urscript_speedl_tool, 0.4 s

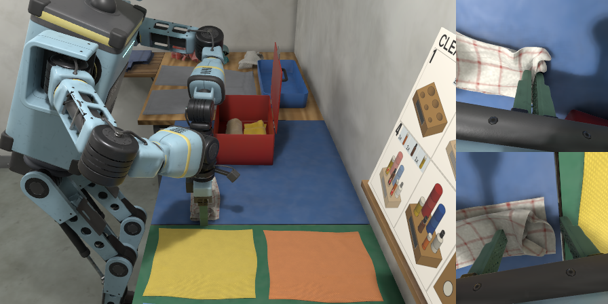R -68 755 1021, 0 100 4, 4 4 -100, 74. L -83 751 1224, -1 100 -6, -8 6 99, 4. Base. Camera 769, 0 48 87, 100 0 0

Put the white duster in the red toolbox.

speedl(in_tool([-0.001, 0.011, 0.000, 0.02, 0.00, -0.02]), a=5) # right
rq_move(119) # right
speedl(in_tool([0.000, 0.000, 0.000, 0.00, 0.00, 0.00]), a=5) # left
rq_move(254) # left
set_base([0.000, 0.000, 0.000])
